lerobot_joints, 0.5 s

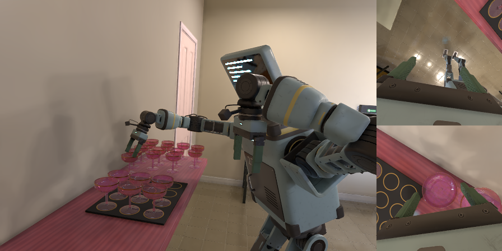R joints 107 53 -81 76 86 -72 3, 643 -380 114, 41 15 -90, 34 -94 0, 101. L joints 157 67 -102 121 -56 108 -122, 325 317 272, 0 0 -100, 0 -100 0, 110. Torso joints 468. Base. Camera 641 947 465, -22 -96 -14, -98 21 6
{"right_j1.pos": 107.4, "right_j2.pos": 53.1, "right_j3.pos": -80.6, "right_j4.pos": 75.8, "right_j5.pos": 86.1, "right_j6.pos": -72.2, "right_j7.pos": 2.7, "right_grip.pos": 92, "left_j1.pos": 156.8, "left_j2.pos": 67.0, "left_j3.pos": -102.2, "left_j4.pos": 121.3, "left_j5.pos": -56.5, "left_j6.pos": 107.6, "left_j7.pos": -122.3, "left_grip.pos": 100, "t1.pos": 468.4, "forward.pos": 0.0, "left.pos": 0.0, "turn_left.pos": 0.0}

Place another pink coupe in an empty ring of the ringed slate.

{"right_j1.pos": 105.5, "right_j2.pos": 51.4, "right_j3.pos": -80.7, "right_j4.pos": 73.5, "right_j5.pos": 85.4, "right_j6.pos": -70.1, "right_j7.pos": 2.0, "right_grip.pos": 76, "left_j1.pos": 156.8, "left_j2.pos": 67.0, "left_j3.pos": -102.2, "left_j4.pos": 121.2, "left_j5.pos": -56.5, "left_j6.pos": 107.6, "left_j7.pos": -122.4, "left_grip.pos": 100, "t1.pos": 468.5, "forward.pos": 0.0, "left.pos": 0.0, "turn_left.pos": 0.0}
